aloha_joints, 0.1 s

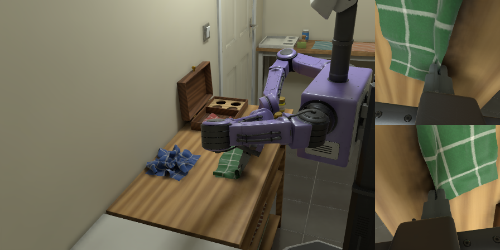R joints 95 27 72 128 -84 -96 37, 367 -33 831, 30 -2 -95, 95 13 30, 2. L joints 95 42 69 139 -77 -114 56, 342 150 829, 26 26 -93, -95 -13 -30, 3. Torso joints 689. Base. Camera -166 1277 1642, 50 -74 -45, -85 -53 -7
[1.652, 0.730, 1.201, 2.425, -1.339, -1.986, 0.982, 0.03, 1.658, 0.468, 1.262, 2.241, -1.471, -1.679, 0.651, 0.02, 0.689, 0.000, 0.000, 0.000]

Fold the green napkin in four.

[1.636, 0.730, 1.184, 2.444, -1.378, -1.979, 1.008, 0.00, 1.651, 0.468, 1.241, 2.264, -1.504, -1.677, 0.680, 0.00, 0.689, 0.000, 0.000, 0.000]
